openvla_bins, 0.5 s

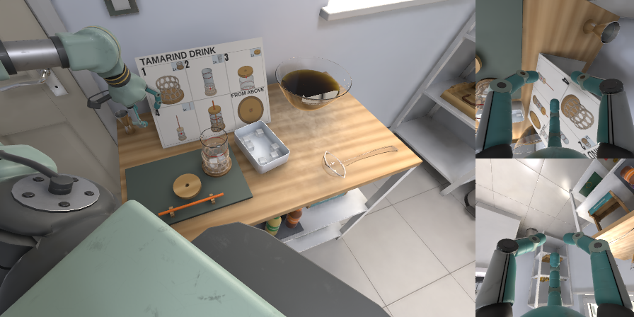R 528 204 389, 27 30 91, -36 -85 38, 34, tips 0 -25 146, 21 12 147, -22 13 147. L -281 -141 693, 3 35 94, -90 -39 18, 59, tips 0 38 147, 33 -19 147, -33 -19 147. Base. Head 35 52. Camera 633, 0 -61 -79

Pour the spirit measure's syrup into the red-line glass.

128 128 128 128 128 128 61 128 128 128 128 128 128 128 128 128 57 110 176 122 117 122 107 128 128 128 128 128 128 128 128 128 128 128 128 128 128
